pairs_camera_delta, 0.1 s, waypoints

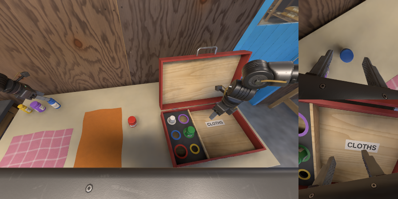R 370 84 617, 0 58 81, 87 -40 29, 57. L -656 -18 694, 22 30 93, 82 46 -35, 65. Base. Head 0 54. Camera 675, 0 -59 -81

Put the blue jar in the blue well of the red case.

R: position x=+0 y=+0 z=-1 rotation rx=-0.3 ry=+0.1 rz=+0.0 | L: position x=+0 y=+9 z=+12 rotation rx=+0.0 ry=-0.2 rz=+0.0 | base forward=+0 left=+0 turn_left=+0.0 | head pan=+0.1 tilt=-0.3
